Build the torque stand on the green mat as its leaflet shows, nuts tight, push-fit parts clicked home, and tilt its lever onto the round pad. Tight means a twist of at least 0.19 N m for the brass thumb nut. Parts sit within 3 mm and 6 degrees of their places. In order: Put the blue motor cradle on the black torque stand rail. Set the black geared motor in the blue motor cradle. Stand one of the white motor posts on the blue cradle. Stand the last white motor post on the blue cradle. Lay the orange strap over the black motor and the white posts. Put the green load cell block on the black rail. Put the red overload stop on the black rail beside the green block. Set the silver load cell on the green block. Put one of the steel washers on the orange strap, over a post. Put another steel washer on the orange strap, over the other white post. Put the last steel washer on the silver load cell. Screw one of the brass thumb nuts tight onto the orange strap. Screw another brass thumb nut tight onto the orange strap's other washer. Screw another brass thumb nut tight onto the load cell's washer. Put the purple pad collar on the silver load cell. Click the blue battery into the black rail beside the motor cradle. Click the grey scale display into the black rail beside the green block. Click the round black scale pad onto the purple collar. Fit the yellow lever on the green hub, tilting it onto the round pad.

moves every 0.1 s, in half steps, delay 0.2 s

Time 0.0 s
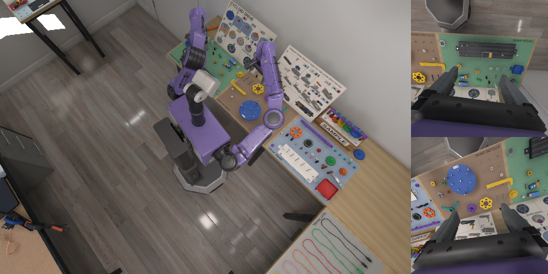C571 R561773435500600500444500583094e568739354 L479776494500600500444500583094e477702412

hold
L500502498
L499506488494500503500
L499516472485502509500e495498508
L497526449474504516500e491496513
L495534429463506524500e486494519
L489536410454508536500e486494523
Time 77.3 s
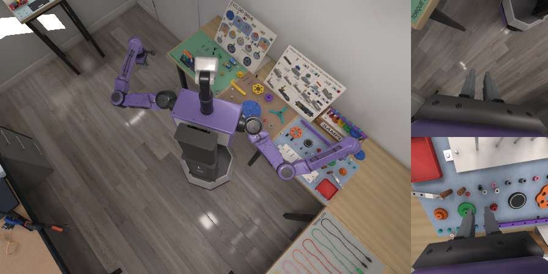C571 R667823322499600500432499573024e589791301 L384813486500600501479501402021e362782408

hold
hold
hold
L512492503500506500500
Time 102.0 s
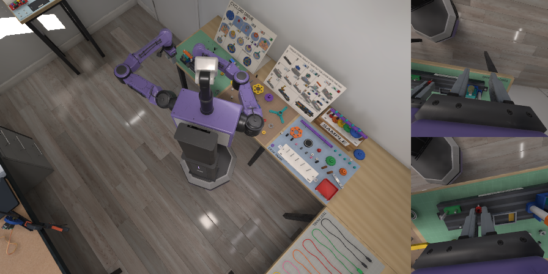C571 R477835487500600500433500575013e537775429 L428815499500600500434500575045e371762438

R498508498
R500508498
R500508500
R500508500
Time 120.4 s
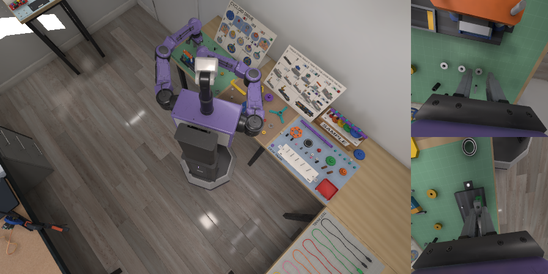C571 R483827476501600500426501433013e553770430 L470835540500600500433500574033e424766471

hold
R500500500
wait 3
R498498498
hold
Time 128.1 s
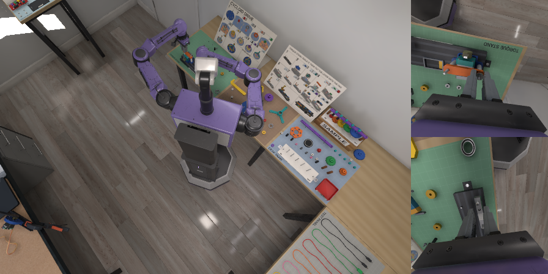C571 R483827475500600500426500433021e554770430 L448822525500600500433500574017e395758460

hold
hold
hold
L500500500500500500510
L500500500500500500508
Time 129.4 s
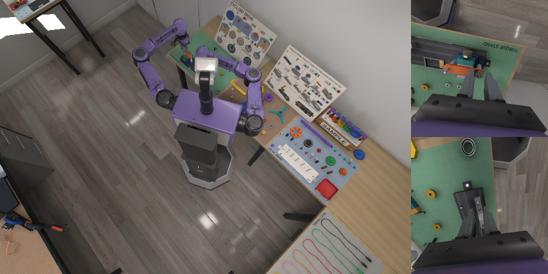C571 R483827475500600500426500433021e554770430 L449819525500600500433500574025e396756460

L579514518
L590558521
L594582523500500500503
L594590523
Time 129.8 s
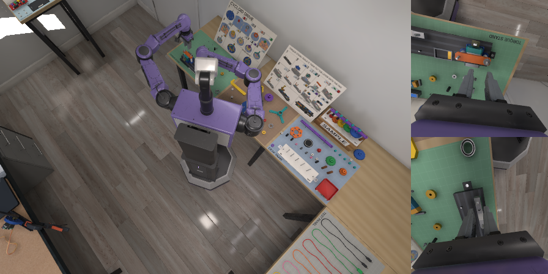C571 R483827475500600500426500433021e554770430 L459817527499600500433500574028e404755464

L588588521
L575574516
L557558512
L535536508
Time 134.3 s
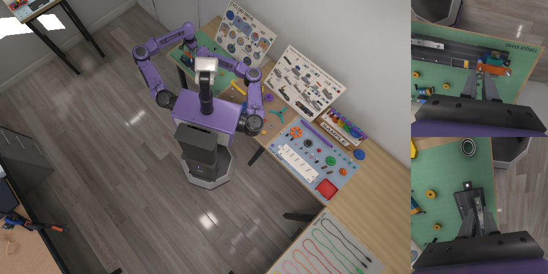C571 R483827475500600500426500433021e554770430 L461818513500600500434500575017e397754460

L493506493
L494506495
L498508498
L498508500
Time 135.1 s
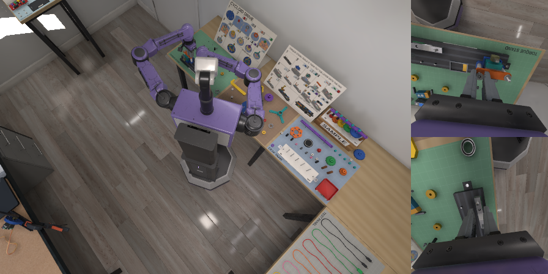C571 R483827475500600500426500433021e554770430 L460820512500600500434500575017e395755460

L500512498
L500512500
L500510500
hold
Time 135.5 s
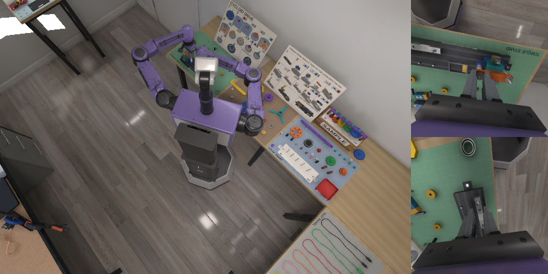C571 R483827475500600500426500433021e554770430 L460822512500600500434500575017e395755460

hold
hold
R513488493 L500502500500500500510
R527476489 L500502500500500500508
R550454479
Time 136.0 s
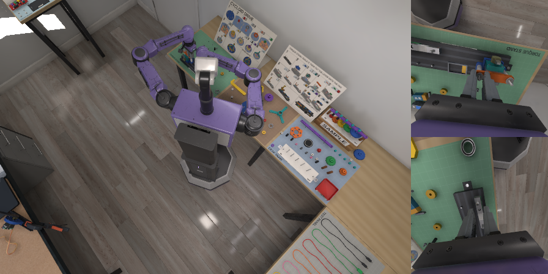C571 R483827475500600500426500433021e554770430 L460823512500600500434500575025e395755460

R565442472e574468487
R567440471 Le498508500
R557450476 L500498498
R536468483 L500484498
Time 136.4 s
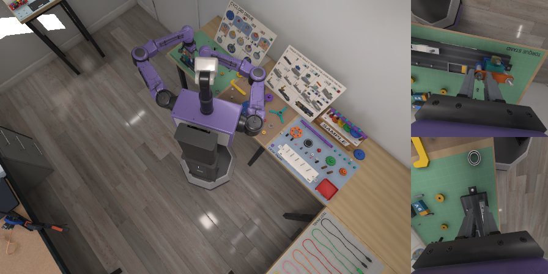C571 R491820472500600500426500433021e564765429 L460823512500600500434500575025e395756460

L502466500
L512440505
L523430512500500500503
L546462523
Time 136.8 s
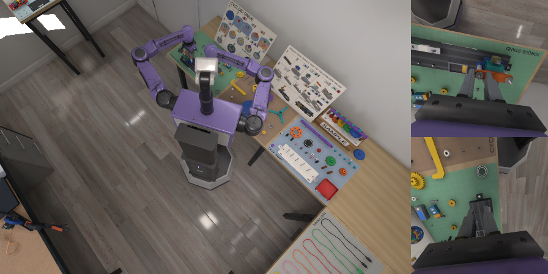C571 R496815470500600500426500433021e569763427 L460820512500600500434500575025e395755459

L567512533
L579558538e580522542
L580582540500500500503e584538543
L579592538
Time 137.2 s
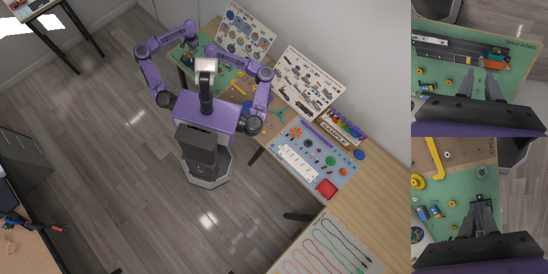C571 R496815469500600500426500433021e569763427 L469817516499600500433500575028e404753464

L575590536
L563576530
L548558523
L531536515
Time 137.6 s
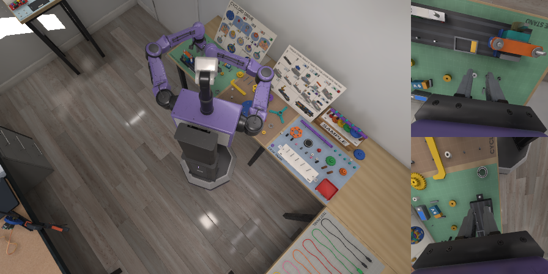C571 R496815470500600500426500433021e569763427 L479829522499600499433500575031e418759469

hold
L506508503
hold
hold
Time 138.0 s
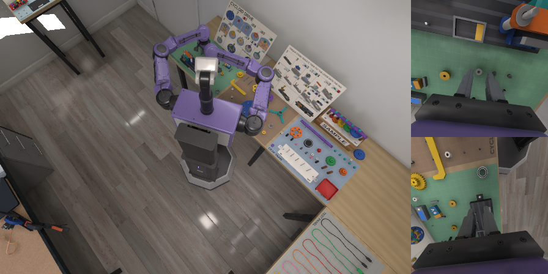C571 R496815470500600500426500433021e569763427 L484835524500600499433500575031e423762470

hold
R517500492 L500512500
R536500483 L500522498
R569500471 L500530498
R595500459e592502461 L502530498
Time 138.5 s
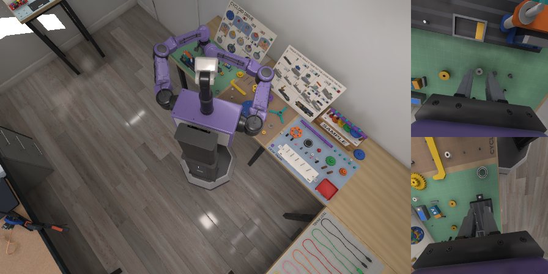C571 R498815469500600500426500433021e571763427 L484836524500600500433500575031e423762470

R613498451e612506445 L502524500
R622498446e613508435 L500516500502500500478
R626500444e612508425
R622500446498500500500e602506420 Le496506500
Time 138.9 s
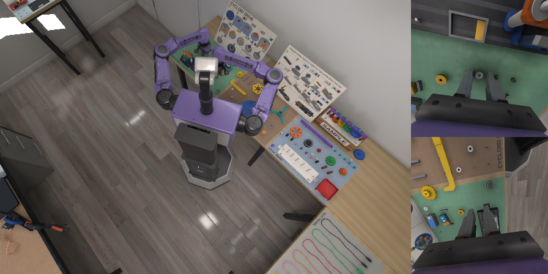C571 R514815462500600501426500433021e587763419 L484841524500600500434500575022e423764471

R603500454e582504428
R578502464e560504442
R548500479
hold
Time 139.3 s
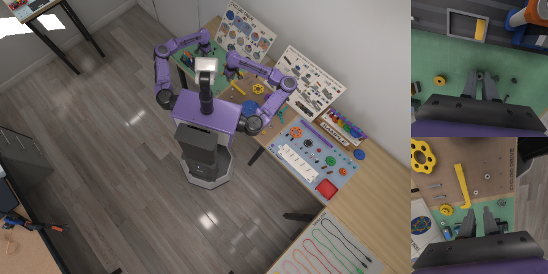C571 R530815455499600501426500433021e601764408 L484841524500600501433499575017e423765471

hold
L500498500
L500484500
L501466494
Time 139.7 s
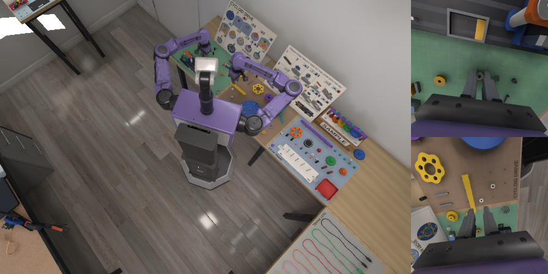C571 R534815453500600500426500433021e603764405 L484841524500600501433499575017e423764471

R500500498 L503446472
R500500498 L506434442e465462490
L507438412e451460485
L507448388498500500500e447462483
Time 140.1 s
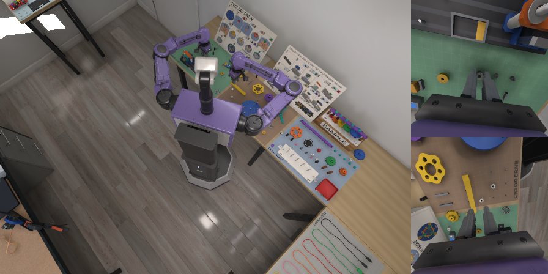C571 R534815453500600500426500433021e603764405 L485836522500600501433499575017e420760470

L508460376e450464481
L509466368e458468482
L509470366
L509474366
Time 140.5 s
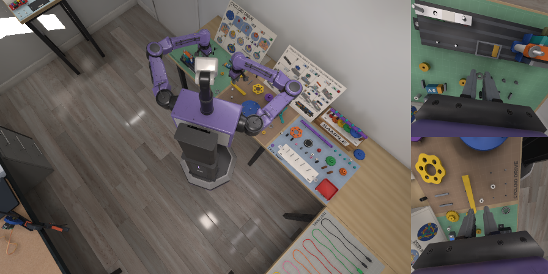C571 R534815453500600500426500433021e603764405 L486827503500600501434499575017e412754467

L509482366
L509494374e485478488
L506510400e494494495
L505524432
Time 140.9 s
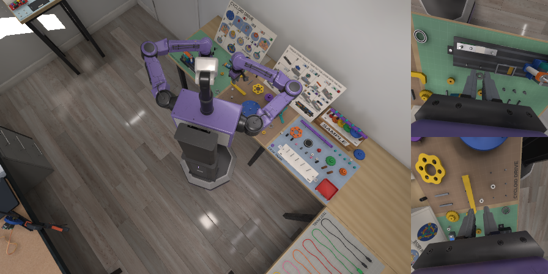C571 R534815453500600500426500433021e603764405 L488823482500600501434499575017e408749464

L502524464
hold
hold
hold
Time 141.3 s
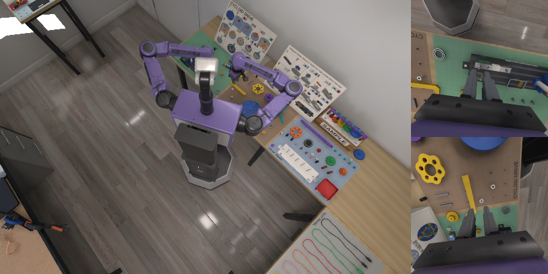C571 R534815453500600500426500433021e603764405 L488826474500600500434500575017e408750464

L500500498
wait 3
L498500498
L496500496
L492502495
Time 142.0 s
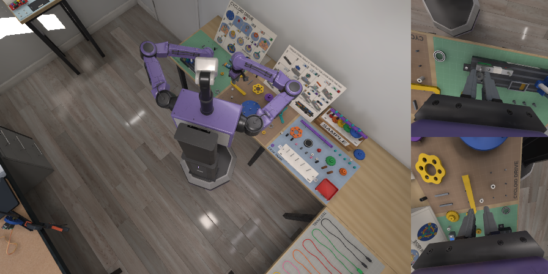C571 R534815453500600500426500433021e603764405 L488827473500600500433500575017e408750464

L491502493
L491504493
L492506495
L496508498
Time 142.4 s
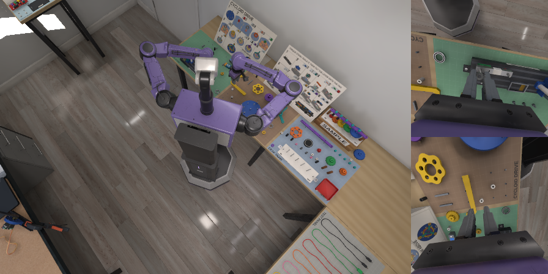C571 R534815453500600500426500433021e603764405 L487827473500600500433500575017e406750464

L498508498
L498510500
L498510500
L500512500
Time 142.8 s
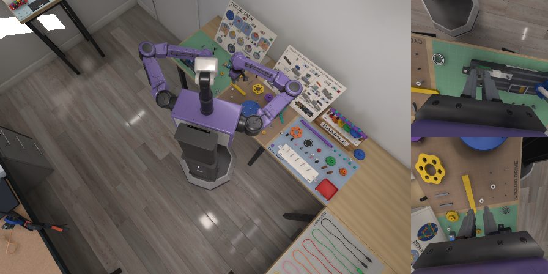C571 R534815453500600500426500433021e603764405 L487828472500600500433500575017e406751464

L500514500
L500514500
L500514500
L500512500
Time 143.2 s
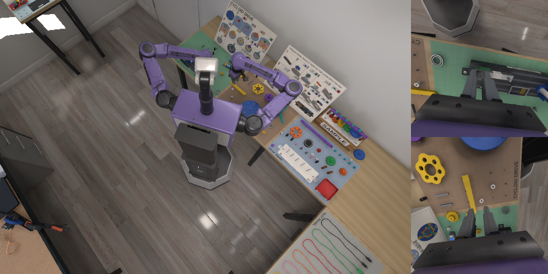C571 R534815453500600500426500433021e603764405 L486830472500600500434500575017e406751464

L500510500
hold
L500504500
hold
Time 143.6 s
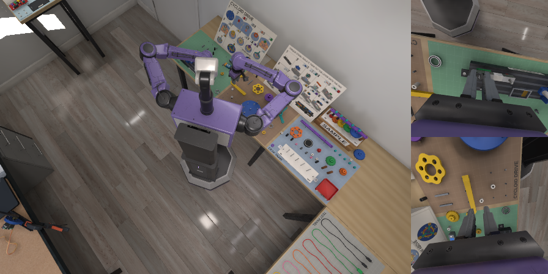C571 R534815453500600500426500433021e603764405 L486832472500600500433500575017e407752465

hold
L500500500
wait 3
L500500500500500500510
L500500500500500500508
hold
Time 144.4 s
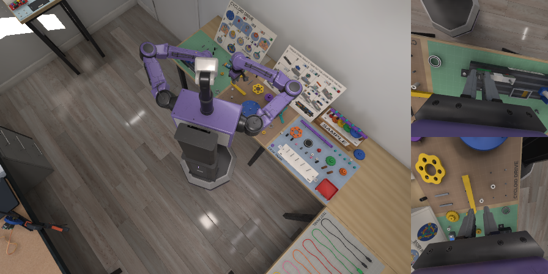C571 R534815453500600500426500433021e603764405 L486832472500600500433500575022e407752465

L500484500
L500466502
L508440517500496500500
L516424540500492500505
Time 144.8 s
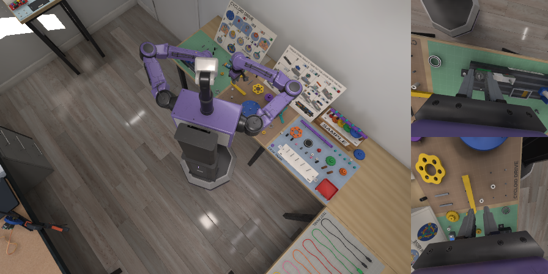C571 R534815453500600500426500433021e603764405 L486831472500600500433500575027e406751464

L531446571500486500500e531484507
L542486599500482500504e552504519
L549526617500478500500e571526529
L552548626500476500503e581536530
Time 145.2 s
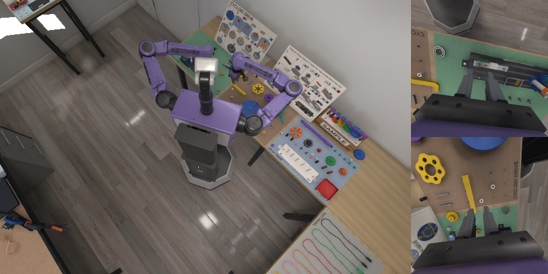C571 R534815453500600500426500433021e603764405 L490822481500600500429500570034e410748465

L552560628500476500500e588546529
L550562624502478500500e592552525
L544556607502480498500
L534546586502484498500
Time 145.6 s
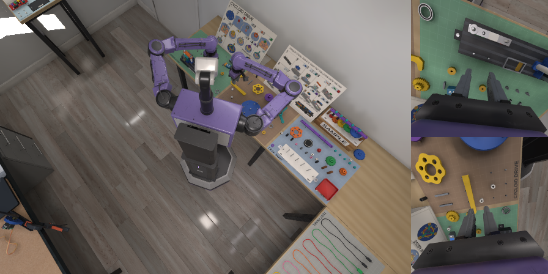C571 R534815453500600500426500433021e603764405 L497828499499600499422500562037e424754469

L522530557
hold
hold
L502502504502498500500
